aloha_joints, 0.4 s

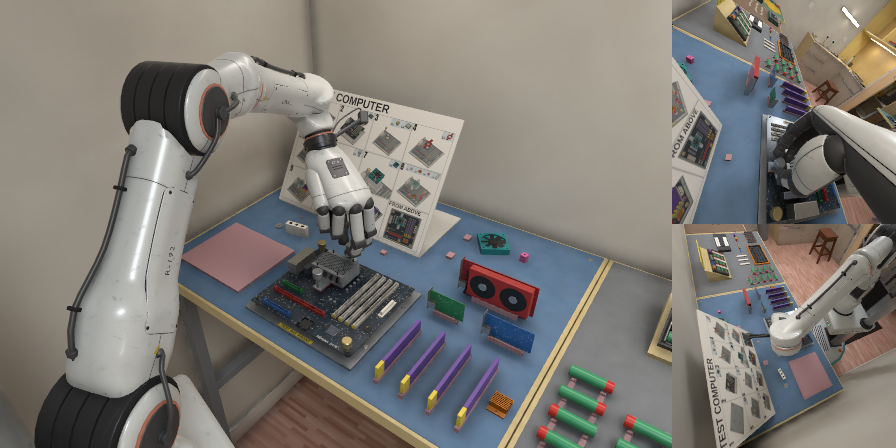R joints -34 34 80 -63 115 102, 569 216 76, 0 1 -100, -21 -98 -1, 15, tips 14 48 175, 35 82 176, 7 87 178, -14 61 79, -33 59 72. Torso joints 406. Base. Camera 65 -424 667, 49 67 -56, 79 -61 -4
[-0.591, 0.591, 1.391, -1.092, 2.015, 1.779, 0.11, 0.014, 0.048, 0.175, 0.035, 0.082, 0.176, 0.007, 0.087, 0.178, -0.014, 0.061, 0.079, -0.033, 0.059, 0.072, 0.406, 0.000, 0.000, 0.000]

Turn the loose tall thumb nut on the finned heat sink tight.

[-0.643, 0.445, 1.623, -1.100, 1.666, 1.674, 0.10, 0.014, 0.048, 0.175, 0.035, 0.081, 0.176, 0.007, 0.087, 0.178, -0.015, 0.061, 0.079, -0.032, 0.060, 0.072, 0.406, 0.000, 0.000, 0.000]
